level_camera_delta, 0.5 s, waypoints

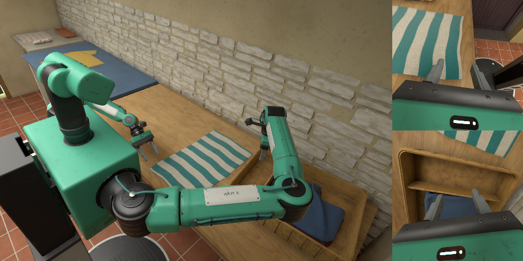R 324 704 749, 1 100 4, 29 -4 96, 60. L -192 829 838, 55 58 -60, -76 5 -65, 57. Base. Camera 915, 2 62 79, 100 -4 0

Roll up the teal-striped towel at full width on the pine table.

R423509521517536543500 L499506498497494500500 B500500500
